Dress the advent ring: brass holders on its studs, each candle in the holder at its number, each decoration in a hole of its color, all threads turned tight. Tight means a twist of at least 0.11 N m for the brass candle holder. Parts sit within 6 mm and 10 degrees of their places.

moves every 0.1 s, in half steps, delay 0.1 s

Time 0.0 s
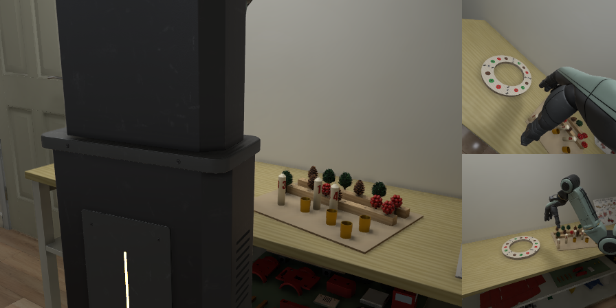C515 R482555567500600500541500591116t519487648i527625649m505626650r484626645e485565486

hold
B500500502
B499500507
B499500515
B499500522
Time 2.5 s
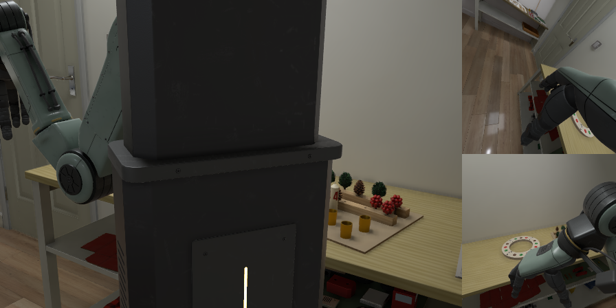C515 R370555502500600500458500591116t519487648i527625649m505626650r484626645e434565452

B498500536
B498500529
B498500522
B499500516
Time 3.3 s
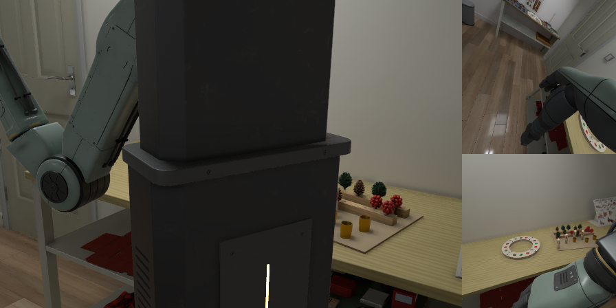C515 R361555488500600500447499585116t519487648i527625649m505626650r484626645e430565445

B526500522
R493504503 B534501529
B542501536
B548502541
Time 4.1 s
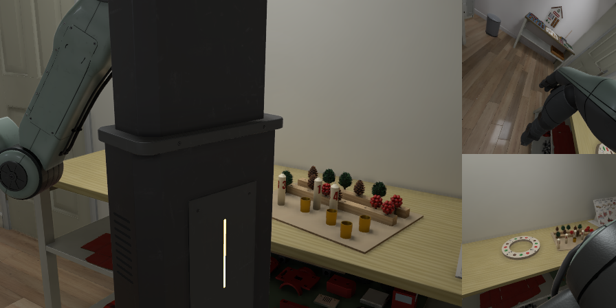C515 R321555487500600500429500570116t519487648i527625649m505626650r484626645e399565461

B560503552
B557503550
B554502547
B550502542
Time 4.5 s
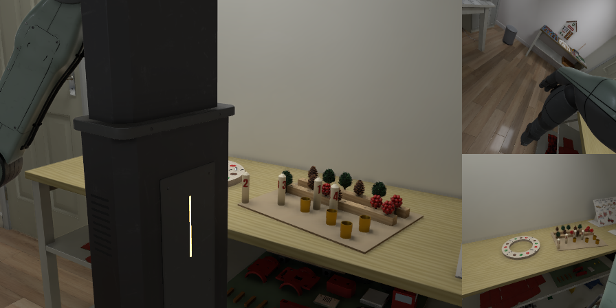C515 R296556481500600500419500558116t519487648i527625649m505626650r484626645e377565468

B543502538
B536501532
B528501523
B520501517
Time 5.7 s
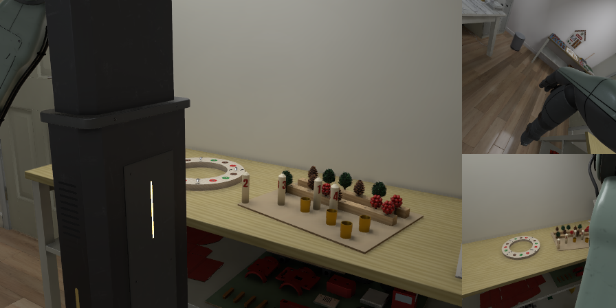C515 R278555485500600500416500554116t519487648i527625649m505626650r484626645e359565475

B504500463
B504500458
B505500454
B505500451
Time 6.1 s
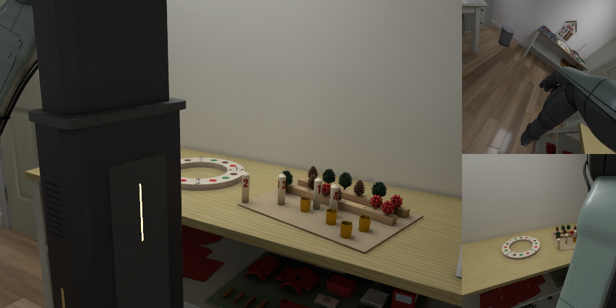C515 R280555504500600500423500564116t519487648i527625649m505626650r484626645e359565485

R502500502 B506500446
B506500443
B507500440
B507500437
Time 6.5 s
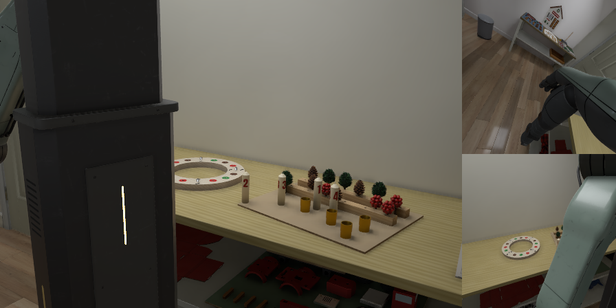C515 R286555531500600500436500576116t519487648i527625649m505626650r484626645e361565498

B507500435
B507500433
B507500431
B507500430
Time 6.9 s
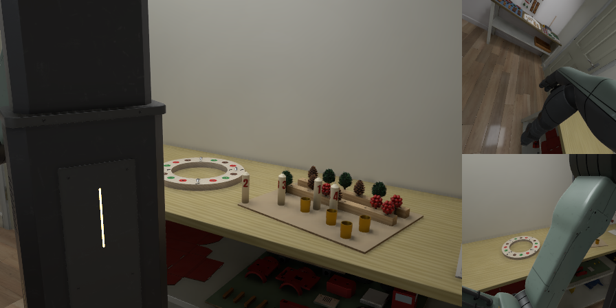C515 R300555560500600500452500588116t519487648i527625649m505626650r484626645e366565512

B508500430
B508500430
B508500429
B507500430
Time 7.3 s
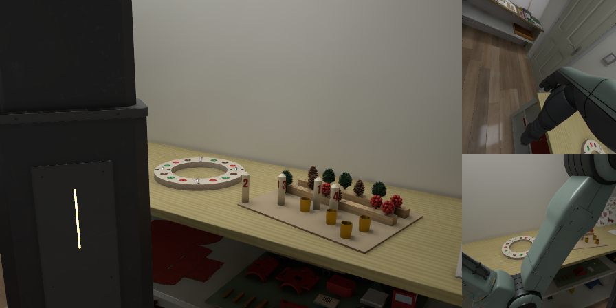C515 R319555586500600500472500596116t519487648i527625649m505626650r484626645e374565526

B507500432
B507500434
B507500436
B507500438
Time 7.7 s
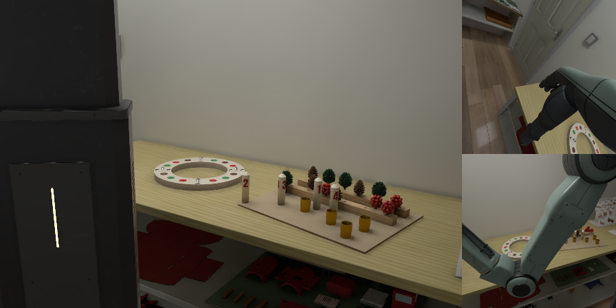C515 R343555607500600500492500600116t519487648i527625649m505626650r484626645e385565537

B507500441
B506500445
B506500448
B505500453
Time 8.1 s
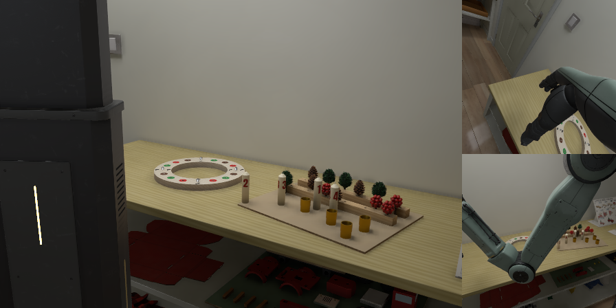C515 R366555621500600500509500600116t519487648i527625649m505626650r484626645e395565544

B505500457
B504500462
R498500500 B504500467
B503500472
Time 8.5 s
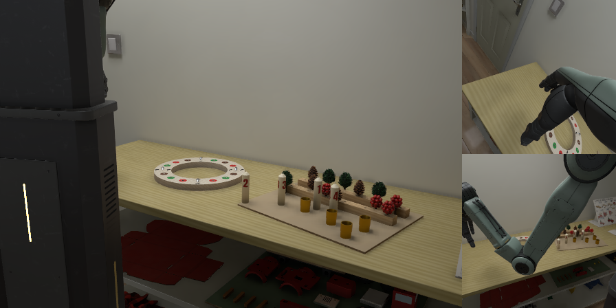C515 R383555628500600500521500598116t519487648i527625649m505626650r484626645e403565549

B503500477
B502500482
R498500500 B502500488
B501500494
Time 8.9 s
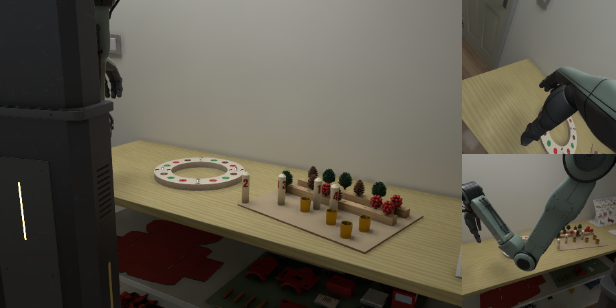C515 R392555631500600500527500596116t519487648i527625649m505626650r484626645e407565550

hold
hold
hold
hold
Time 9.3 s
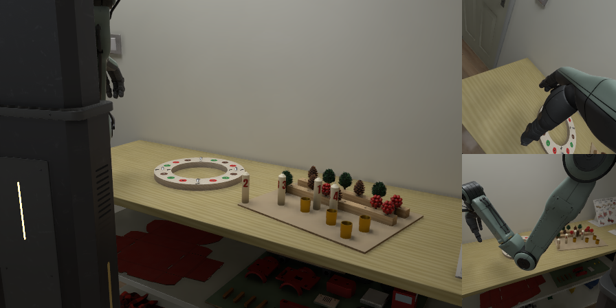C515 R392555631500600500527500596116t519487648i527625649m505626650r484626645e407565550

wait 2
Ri501500500r500492501
Ri502500500m501500500r500462497
Ri503500500m502500500r502429468
Rm503500500r502437444
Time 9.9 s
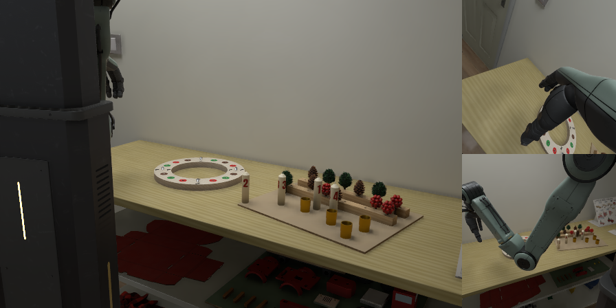C515 R392555631500600500527500596116t519487648i529625649m506626650r483598645e407565550

Rr504468442
Rr501493466
hold
R502500500
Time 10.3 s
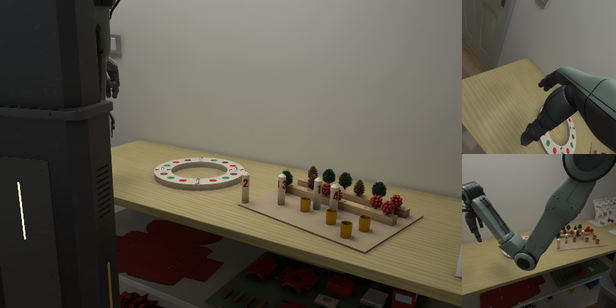C515 R392555631500600500527500596116t519487647i530625649m508626650r486549581e407565550

R510502500500502500500t500503501i500494501m500497500
R529504497500504500500t500506501i500491501m500493500
R552508495500508500500t500509501i500489500m500491500
R573512490500512500500t500510500i500490500m500490500
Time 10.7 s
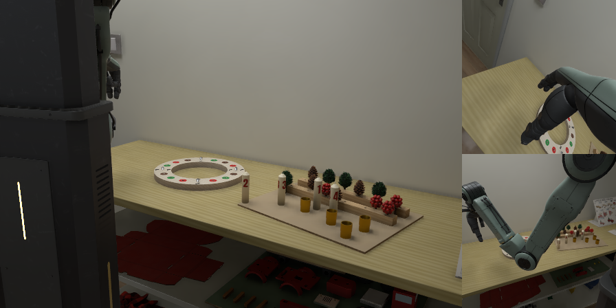C515 R396556631500600500529500596108t520492649i530617650m508621650r486548580e410567549

R588516487500514500500t500510500i500490500m500490500
R598518485500516500500t500510500i500490500m500489500
R603518481500518500500t500511500i500490500m500489500
R603518479500518500500t500511500i500490500m500489500
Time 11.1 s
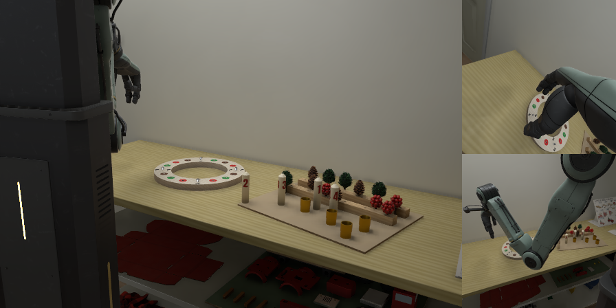C515 R416560628499600500540500592082t520505649i530604650m508607650r486548580e419570544

R603518477500518498500t500511500i500489500m500489500
R602518475498518498500t500510500i500489500m500489500
R600518473498520498500t500510500i500494500m500489500
R600520471500520498500t500509500i500495500m500495500
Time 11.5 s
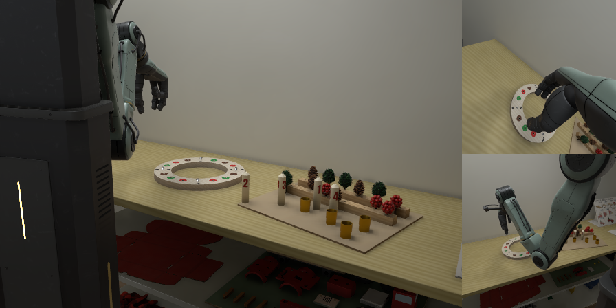C515 R439564623499600500552500586055t520518649i530590650m508593650r486548580e427572539

R601520469500520498500t500503500i500496500m500495500
R600518464500520498500t500503500m500496500
R598518462500518498500t500500499m500499500
R596520462500518498500t500508499i500495499m500497499r500501498
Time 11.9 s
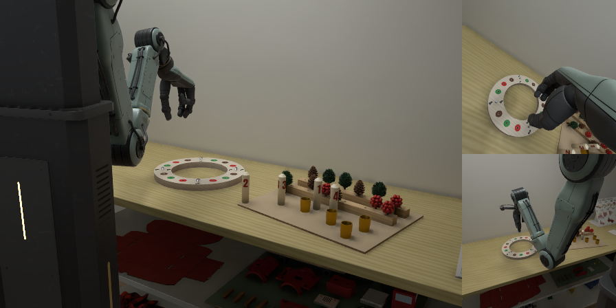C515 R461568616499600501564500577043t520524649i530586650m508586650r486548580e433574532

R594520459498520498500t500502500i501500500m500499500r501500500
R595520456498520500500t500503500i500499500m500498500
R593520453500520500500t500499500i500502500m500501500r500500501
R592518451500520498500t500499500
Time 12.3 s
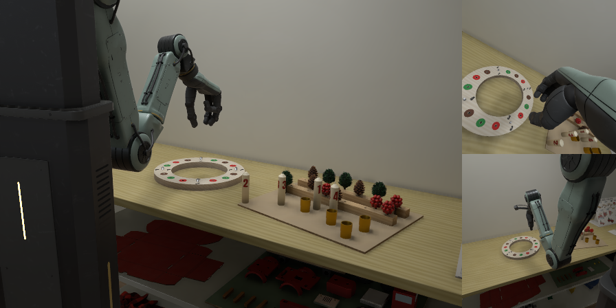C515 R482572607499600500574501567038t520528648i531584650m508585650r487548580e437575527

R590518449498520498500m500501500
R590520447498520498500
R589520444500518498500
R587520442500518498500
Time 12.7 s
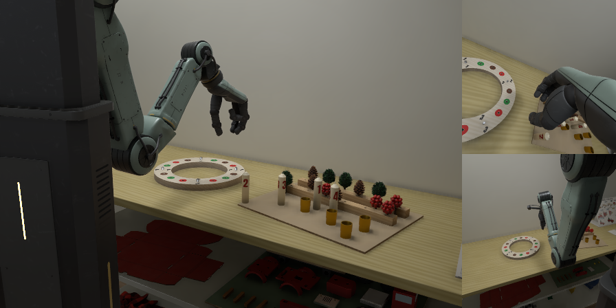C515 R503577595499600500584501555039t520527648i531585650m508586650r486549580e441575523

R584518439498518498500
R582518437498518498500
R582520435498518498500
R583520433500518498500
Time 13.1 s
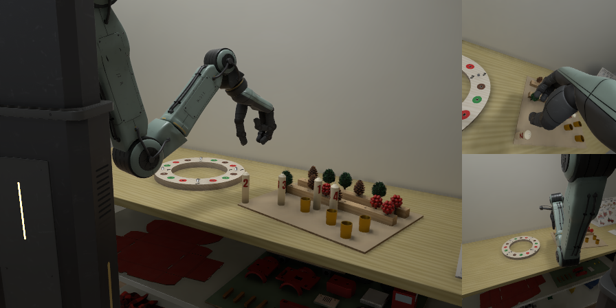C515 R521581582499600500590501543039t520527648i531585650m508586650r486549580e445575520

R579518432500518498500
R577518430498518498500
R575518428498516498500
R574518426498516498500
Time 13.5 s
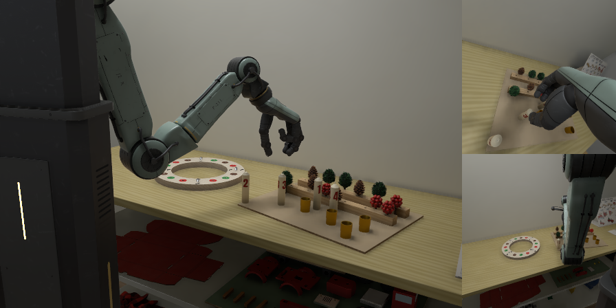C515 R539585567499600500595501531039t520527648i530585650m508586650r486549580e450574517

R572518425498516498500
R570516423500514498500
R568518423500514498500
R566522422498514500500
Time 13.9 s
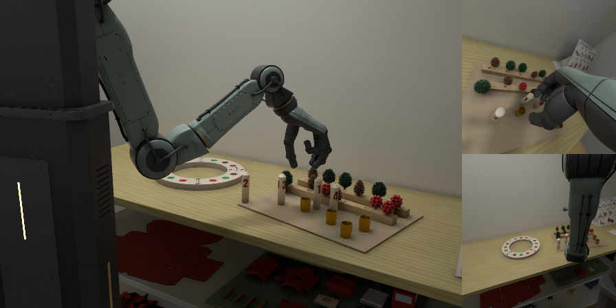C515 R555589550499600501598500520039t520527648i530585650m508586650r486549580e456573514

R559524429498512500500
R546530443498510498500
R529540462498508498500
R513554482
